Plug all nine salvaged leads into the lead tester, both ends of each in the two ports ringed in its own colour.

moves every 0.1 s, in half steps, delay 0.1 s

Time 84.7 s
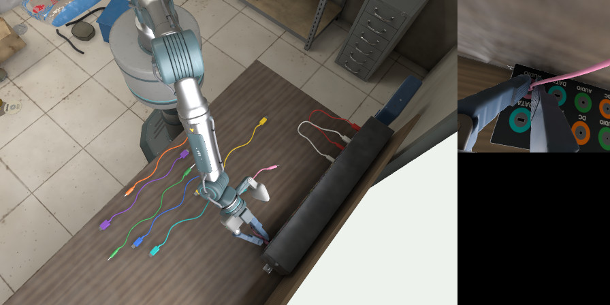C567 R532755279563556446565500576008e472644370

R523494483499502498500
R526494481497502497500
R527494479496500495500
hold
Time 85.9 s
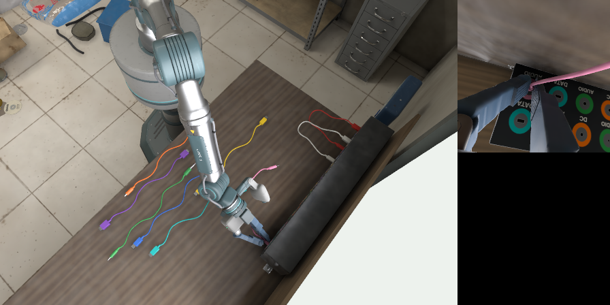C567 R532755279564554445566500576007e472644370

R500494506499500498510
R498494504499500498509
hold
hold
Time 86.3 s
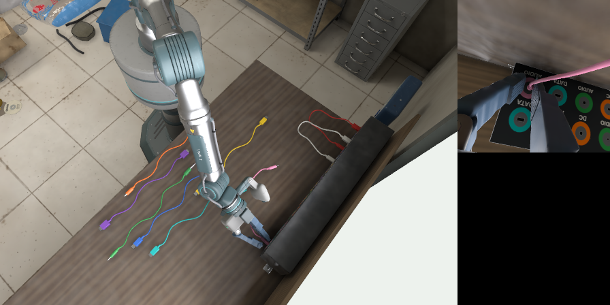C567 R532754279564553444566500576016e472644370

R491494511
R478484524
R466470537
R454456547
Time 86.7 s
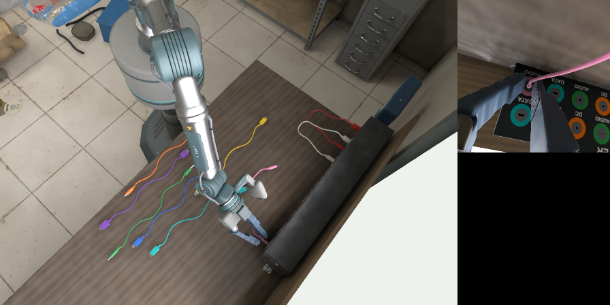C567 R528752284564553444566500575016e469639371

R451448557502498499500
R456444569503494500500
R479452586504486499500
R514466606506476498500
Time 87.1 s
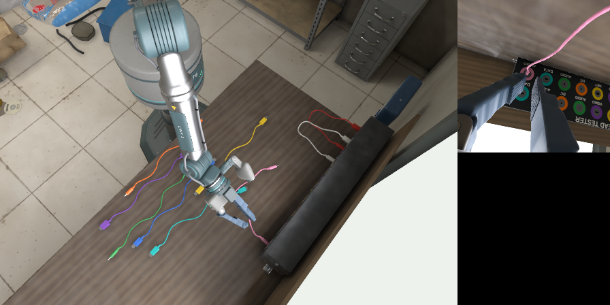C567 R520741298567553448562499578016e463624378

R541480619507464496500
R557488623508450497500
R562494625510436498500
R561494624511422498500
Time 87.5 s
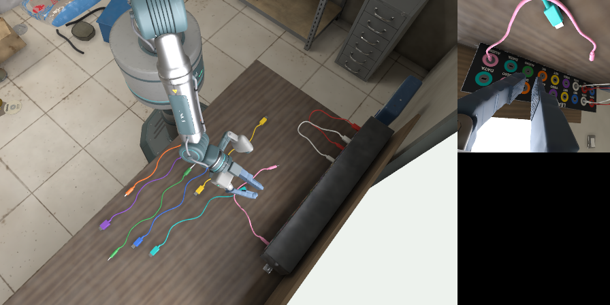C567 R531738323581554476533493594016e464620382

R552494617509418500500
R540496603509424501500
R529500580507438503500
R518506553504456502500
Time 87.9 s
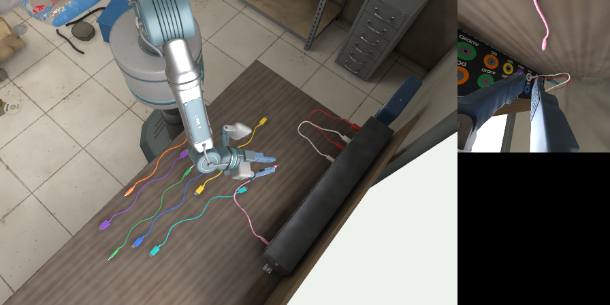C567 R540738344581555523481487597016e469624380

R510506532502474500500
hold
hold
hold
